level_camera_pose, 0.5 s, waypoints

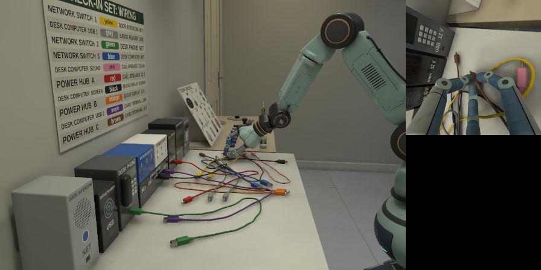R 96 353 1249, -71 63 31, 57 78 -25, 7, tips 0 -9 146, 13 7 146, -10 5 147. Base. Camera 381, 0 22 98, 100 1 0
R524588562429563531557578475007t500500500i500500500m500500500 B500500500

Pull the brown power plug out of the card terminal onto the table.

R525590561432568526564573475000t499501499i485496493m518498491
